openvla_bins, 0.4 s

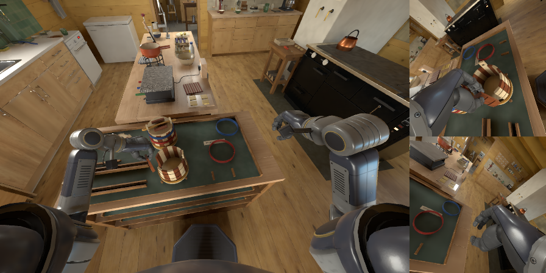R 270 -14 500, 0 44 90, 1 -90 44, 23, tips 15 28 124, 24 66 125, 7 66 125, -10 40 66, -22 39 59. L -257 94 612, 0 62 78, -81 45 -36, 5, tips 15 -34 124, 24 -54 126, 7 -54 126, -10 -43 56, -22 -42 51. Base. Head 0 52. Camera 771, 0 -62 -78

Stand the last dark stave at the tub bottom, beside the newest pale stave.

128 128 128 128 128 128 60 128 128 128 128 128 128 128 128 128 128 128 128 128 128 128 128 155 162 128 138 140 0 128 128 128 128 128 128 128 128 128 128 128 128 128 128 128 128 128 128 128 128
